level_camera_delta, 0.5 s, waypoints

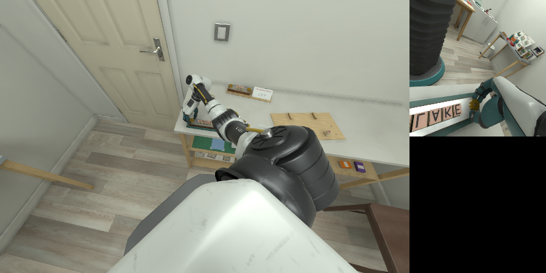R -79 667 527, 0 100 0, -77 0 -64, 23, tips 15 26 124, 24 65 125, 6 64 126, -10 40 66, -21 39 60. Base. Head -43 58. Camera 708, 0 85 52, 100 0 0

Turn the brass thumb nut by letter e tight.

R502501500500569500481t502526491i498489496m499487494r500500496l501501496 B500500500
